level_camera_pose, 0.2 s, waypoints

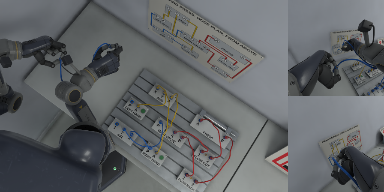R -120 841 361, 5 50 86, 98 -19 6, 3, tips 17 34 107, 18 57 108, 7 45 63, -10 43 56, -22 42 51. L -289 840 303, 57 77 -28, -63 19 -75, 2, tips 18 -34 106, 18 -57 108, 6 -45 64, -10 -43 57, -22 -41 51. Base. Camera 1237, 0 98 20, 100 0 0
R470710340505550586598481506003t500500500i500500500m500500500r500500500l500500500 L428710326557577472437519425002t500500500i500500500m500500500r500500500l500500500 B500500500

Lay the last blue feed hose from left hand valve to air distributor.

R470710340505550586598480506000t500505497i501495497m500499500 L428710326557577472437519425000t501495497i500503499m500501500 B487515432
